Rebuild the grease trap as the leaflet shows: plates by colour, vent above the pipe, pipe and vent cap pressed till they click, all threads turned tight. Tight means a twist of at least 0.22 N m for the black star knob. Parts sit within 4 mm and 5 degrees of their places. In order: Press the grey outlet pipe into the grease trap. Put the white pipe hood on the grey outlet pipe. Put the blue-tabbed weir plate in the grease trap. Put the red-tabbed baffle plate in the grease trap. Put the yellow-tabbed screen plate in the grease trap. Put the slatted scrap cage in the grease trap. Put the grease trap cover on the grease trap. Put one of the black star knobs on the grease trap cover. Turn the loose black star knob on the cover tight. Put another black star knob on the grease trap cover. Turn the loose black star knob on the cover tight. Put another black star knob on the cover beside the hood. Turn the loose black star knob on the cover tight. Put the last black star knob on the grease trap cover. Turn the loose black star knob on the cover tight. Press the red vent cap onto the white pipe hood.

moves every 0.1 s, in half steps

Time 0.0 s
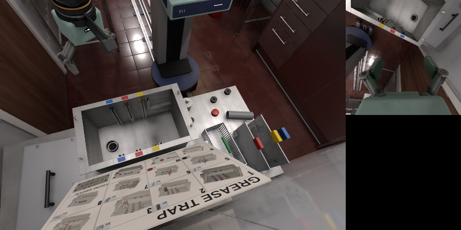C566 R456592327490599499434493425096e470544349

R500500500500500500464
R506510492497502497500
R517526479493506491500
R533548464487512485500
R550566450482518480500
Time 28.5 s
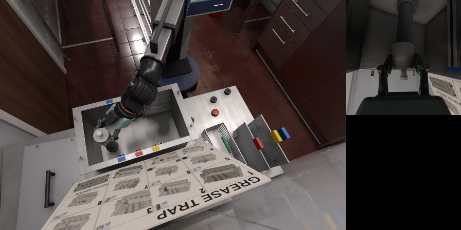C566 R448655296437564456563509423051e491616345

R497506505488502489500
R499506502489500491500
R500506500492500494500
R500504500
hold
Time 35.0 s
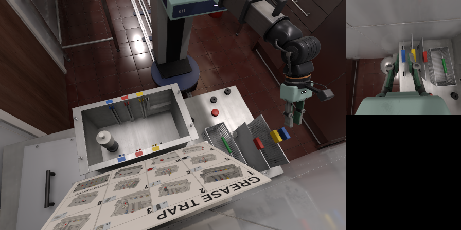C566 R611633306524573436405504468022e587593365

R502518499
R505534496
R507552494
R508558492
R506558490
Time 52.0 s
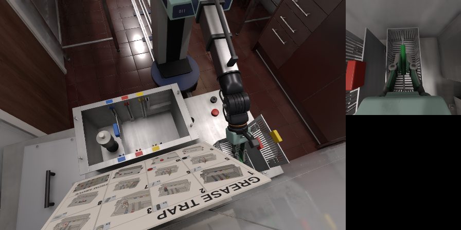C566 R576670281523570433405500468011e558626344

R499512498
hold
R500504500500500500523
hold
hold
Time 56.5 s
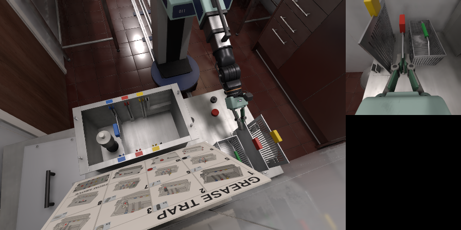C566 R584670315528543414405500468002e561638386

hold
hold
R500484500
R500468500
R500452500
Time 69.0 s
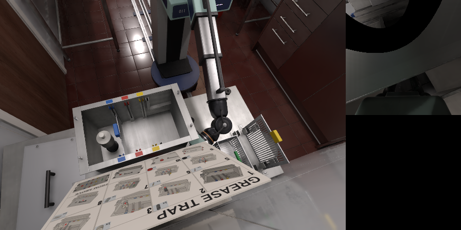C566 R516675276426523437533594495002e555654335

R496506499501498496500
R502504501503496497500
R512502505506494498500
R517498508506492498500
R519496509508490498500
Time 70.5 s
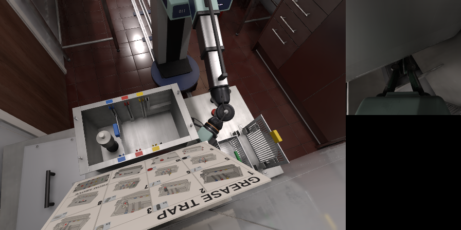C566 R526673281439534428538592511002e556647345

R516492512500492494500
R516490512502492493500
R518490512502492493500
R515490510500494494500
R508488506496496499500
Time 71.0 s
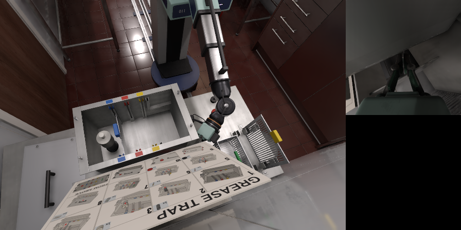C566 R529671284445538425542590514002e556643349

R501484502491498505500
R496478499488496510500
R493476498487494512500
R491476496485490513500
R489478497485488513500
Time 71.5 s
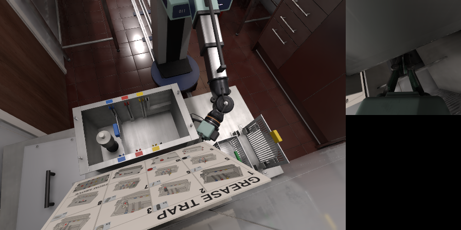C566 R528667283447527420536593508002e554644352

R489480497487486512500
R489480499489486512500
R491482498489488512500
R491484498490490509500
R494490500491492507500
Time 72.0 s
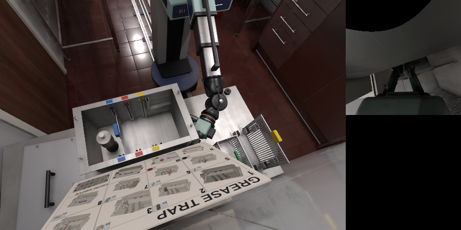C566 R526663283453517413528596503002e549646355

R496494499
hold
R500498500
hold
hold
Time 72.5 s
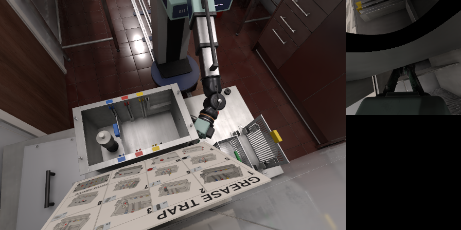C566 R525663283454515413527596502002e548647356

hold
R502502499493500496500
R504504499487500489500
R505508496481502483500
R507510496478502479500
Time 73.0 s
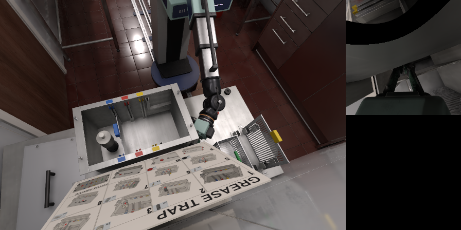C566 R526664282454512412534594495002e548648356

R508512498475502478500
R506512498475504476500
R504512499474504474500
R504514499476504474500
R502514501476504474500
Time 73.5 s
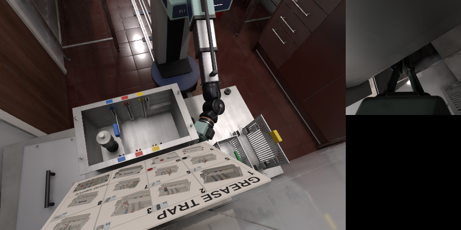C566 R527667282454505411550584479002e550655355

R502514501476504474500
R502512499476504474500
R502514499476504475500
R502512499479504479500
R501510502482504482500
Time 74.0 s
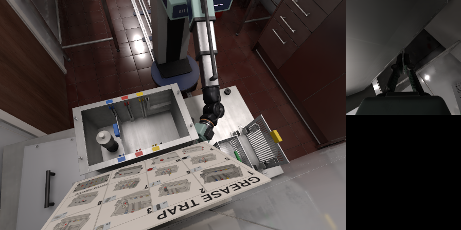C566 R528670282451499413565567463002e551660355

R501508502488502487500
R500506500493502490500
R500506500496502493500
R500504500496502493500
R501502504494502493500
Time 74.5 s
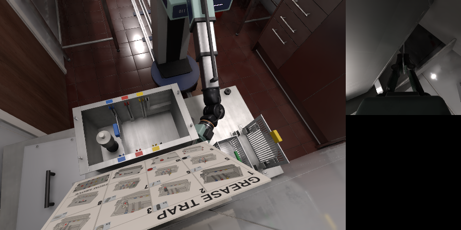C566 R527671282450498414569560459002e552662354

R502500506493504491500
R505498509490508486500
R507494510485510483500
R508494512482512480500
R511494516480512481500
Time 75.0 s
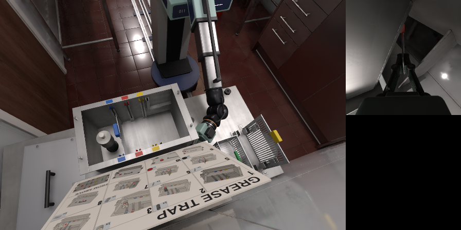C566 R529671284444497417572547449002e555663354

R514496519478512481500
R516496520478512481500
R519498524479512483500
R520500526479512485500
R524500526482510488500
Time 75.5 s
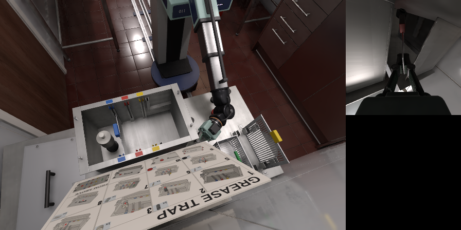C566 R533670289436493423572529437002e563664355

R524502525485508490500
R525502524488506493500
R526502526489504497500
R526502526491504498500
R526500526493502498500
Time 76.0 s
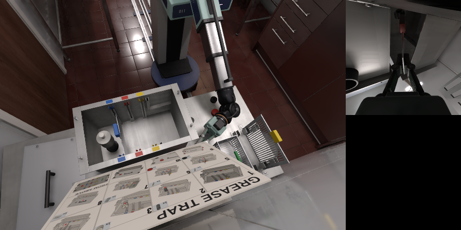C566 R538671295432490427571520432002e569666358

R525500524496502499500
R525500524
R525500524496500501500
R528500525
R526500526
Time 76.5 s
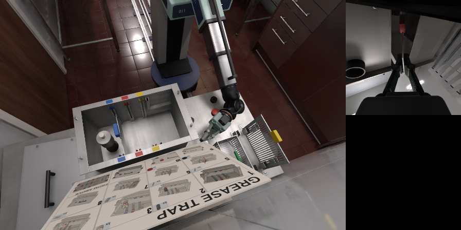C566 R544671300432489427570518431002e574667362

R526500526
R526500526501498502500
R526498526
R525498524
R525498524
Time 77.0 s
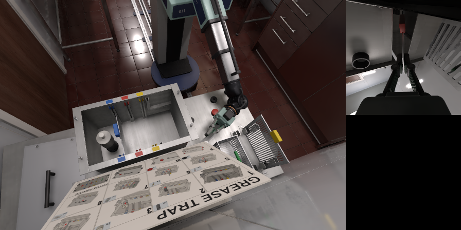C566 R550671306433489427571519432002e579667368

R527498523501500502500
R526498526
R526498526500498500500
R526498526500498500500
R526498526
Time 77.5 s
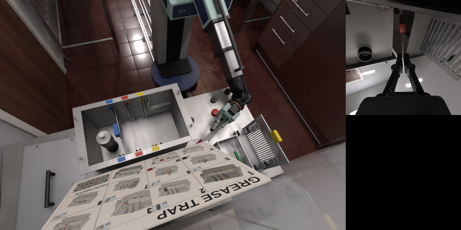C566 R555671311433490426572519433002e583666373

R525498524
R525498524500500500500
R527496523
R526496526500500500500
R526498526
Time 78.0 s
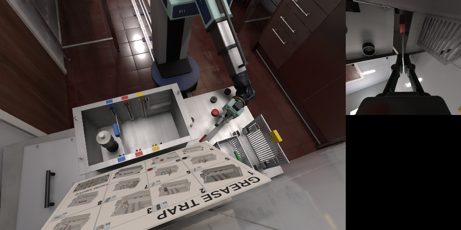C566 R561671317433490426572519433002e588665378

R526498526
R525498524500500500500
R525498524
R527498523
R525498524498500499500
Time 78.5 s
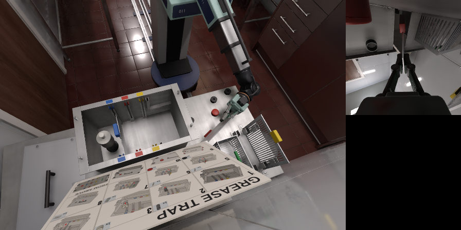C566 R567671322433491426572519433002e593664383

R525498524
R523498523
R520496519500500500500
R512486511
R505476503
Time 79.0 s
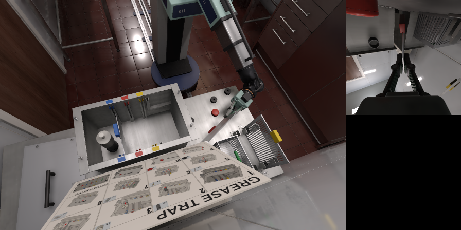C566 R571669326433492426572518433002e597663387

R499470498
R498470499
R498476499
hold
hold
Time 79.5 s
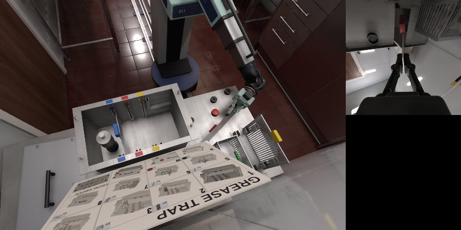C566 R571664326433492426572518433002e596659387

R500498500
hold
hold
R491500490496502501500
R480502481492506500500
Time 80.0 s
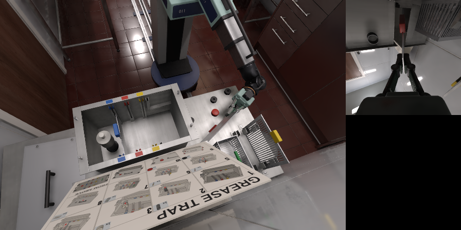C566 R570664325433491426572518432002e596659387

R466504468487510499500
R458506460485510498500
R450506454485510500500
R447506453485510500500
R448506455488510501500
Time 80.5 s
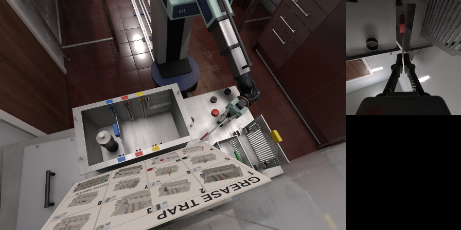C566 R560666316427485433566510426002e591663376

R448506455490508503500
R451506458495506504500
R453506459497506503500
R457504464499506502500
R460504468501506502500
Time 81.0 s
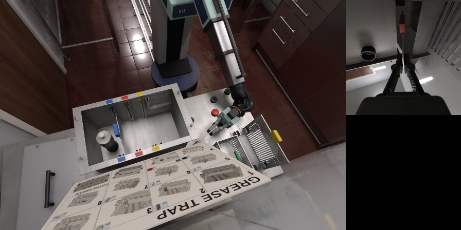C566 R550667307424482437562509422002e584667364

R465504471
R468506474501504502500
R471506477502504499500
R471506479502506499500
R472506481
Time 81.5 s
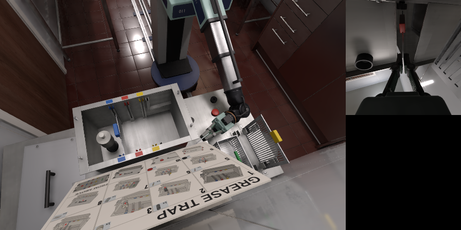C566 R543669302422483440559510420002e579668358

R474506480502504499500
R477506484502504499500
R479506485501504498500
R485506490501502498500
R490506494
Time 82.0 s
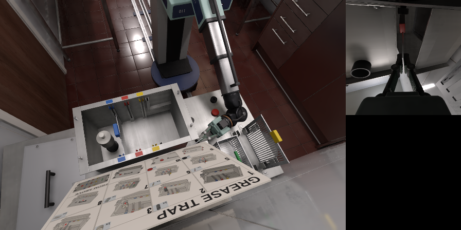C566 R538670298420486441558510419002e576668353

R495504497501500498500
R498504499
R505502503
R513500509501498498500
R520500513
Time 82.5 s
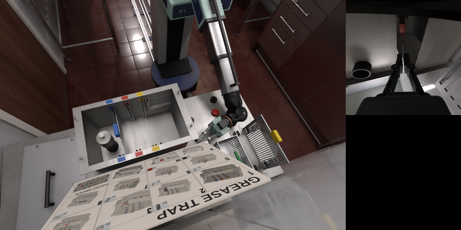C566 R538671298420487441558510419002e576668354

R523496514501498498500
R523496514500498500500
R525496516500498500500
R525496516500498500500
R525496516500496500500
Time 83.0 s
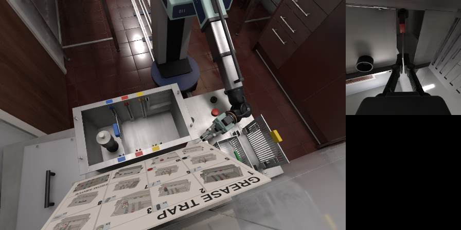C566 R544670302421490440560510420002e580666357

R525496514
R525496514502498499500
R527498515501498498500
R527498515
R523498514500498500500
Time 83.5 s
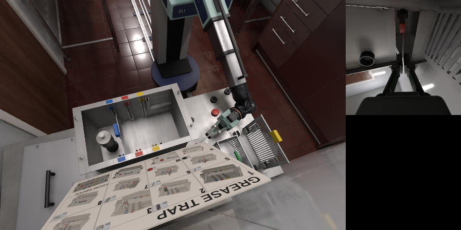C566 R550670305422491438561510422002e585665361

R520496511
R512494507499496502500
R507492502495496505500
R502490499494494508500
R502490499494494508500
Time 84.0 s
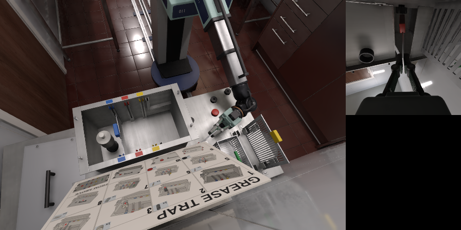C566 R552668306424488436563510423002e586665364

R502492499496496507500
hold
R500498500
hold
hold
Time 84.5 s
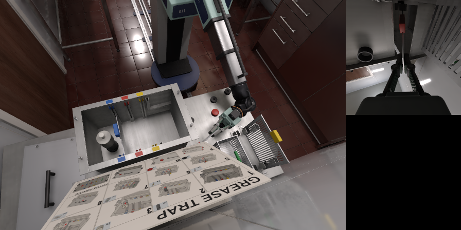C566 R552668306425486435564511424002e585666364

R497500505499498498500
R495500512
R492502517501496496500
R492504517503496497500
R494506510
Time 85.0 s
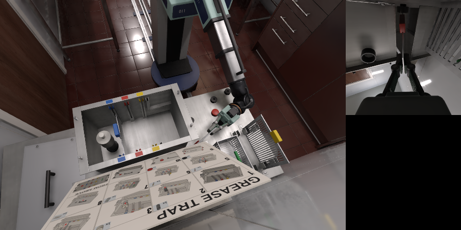C566 R551668309426489433566510426002e584665367

R497506505501498498500
R498506501
R500506500
R505504505500500500500
R513502509
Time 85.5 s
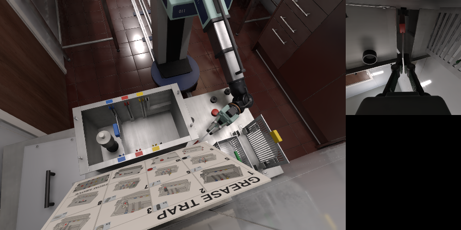C566 R551670310427490433567509426002e583665368

R519502515
R522500519
R522500521
R524500520
R525500522
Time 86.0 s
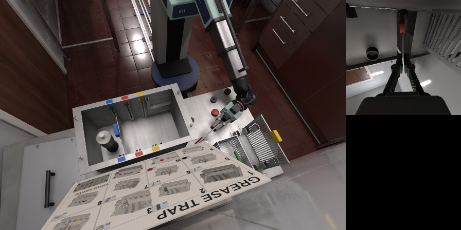C566 R555670313427491433567510426002e587665372

R525500522499500502500
R524500520
R524500520
R526500520
R524500520
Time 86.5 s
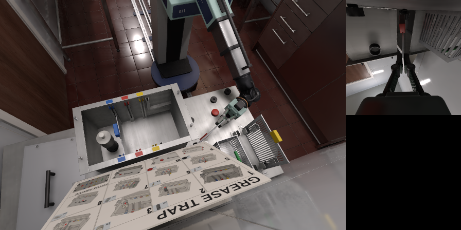C566 R562670318427490433567510426002e592665376

R524500520
R525500522499500502500
R525500522
R524500520
R524500520
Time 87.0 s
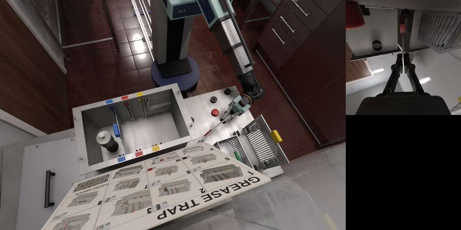C566 R566670322427489433566510426002e596666380

R524500520
R522500519
R519498515
R513490509497498503500
R506478500495496505500
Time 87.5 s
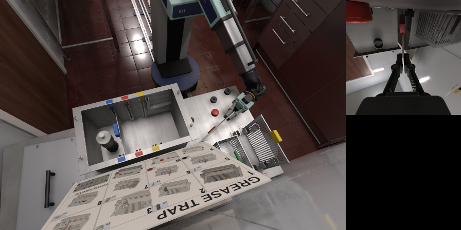C566 R571670326427488432567510426002e600666383

R501472496495496505500
R499472496495496505500
R499480498
R499486498
hold
